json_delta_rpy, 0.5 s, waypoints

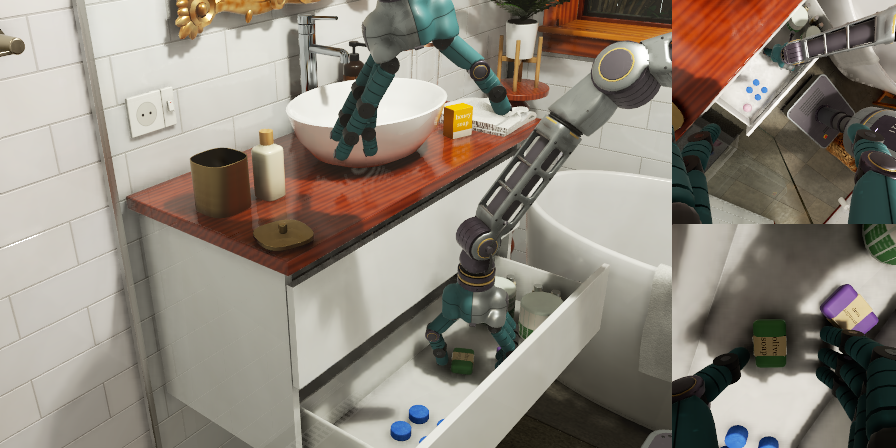R 692 10 36, 4 -9 -99, -89 -45 1, 110, tips 0 -71 232, 37 68 234, 0 68 234, -37 68 234. L 650 280 713, -11 -27 -96, -70 -66 27, 202, tips 0 119 232, 37 -165 206, 0 -117 235, -37 -165 206. Camera -1 1294 1104, 59 -68 -44, -76 -65 -3

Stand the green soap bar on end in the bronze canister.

{"right": {"position": {"x": 0.4, "y": -0.3, "z": -3.7}, "rotation": {"roll": 0.0, "pitch": -0.2, "yaw": 0.1}, "grip": 0.52, "thumb": {"thumb_x": 0.0, "thumb_y": 4.0, "thumb_z": 0.0}, "index": {"index_x": 0.0, "index_y": -5.0, "index_z": 0.0}, "middle": {"middle_x": 0.0, "middle_y": -5.0, "middle_z": 0.0}, "ring": {"ring_x": 0.0, "ring_y": -5.0, "ring_z": -0.2}}, "left": {"position": {"x": 0.0, "y": 0.0, "z": -0.1}, "thumb": {"thumb_x": 0.0, "thumb_y": 0.3, "thumb_z": -0.2}, "index": {"index_x": 0.0, "index_y": 0.1, "index_z": 0.1}, "middle": {"middle_x": 0.0, "middle_y": -0.1, "middle_z": -0.1}, "ring": {"ring_x": 0.0, "ring_y": 0.1, "ring_z": 0.1}}}
